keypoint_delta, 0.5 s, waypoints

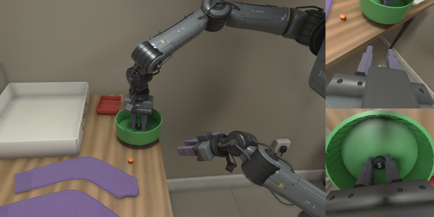R -56 605 781, 0 100 0, -99 0 11, 27. L 107 594 659, -66 56 51, 61 0 79, 32. Base. Camera 649, 3 56 83, 100 -5 0

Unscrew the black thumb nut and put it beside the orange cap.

R500499500513500499487500501 L500500500 B500500500
